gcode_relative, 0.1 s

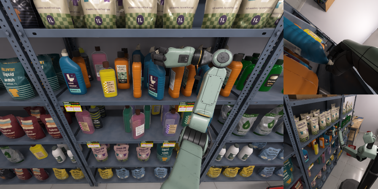R 699 -80 1385, 83 55 4, -55 83 0, 20, tips 20 36 148, 30 76 150, 8 74 148, -14 51 68. Base. Head 0 31. Camera 121 0 1512, 85 0 -52, 0 -100 0

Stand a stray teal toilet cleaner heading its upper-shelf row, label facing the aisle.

G91 G1 X0.8 Y-0.7 Z-0.7 A0.0 B0.0 C0.0 S6.3
M100 (thumb) 0.0 -12.0 4.0
M100 (index) 1.9 9.0 3.0
M100 (middle) 0.1 5.0 2.0
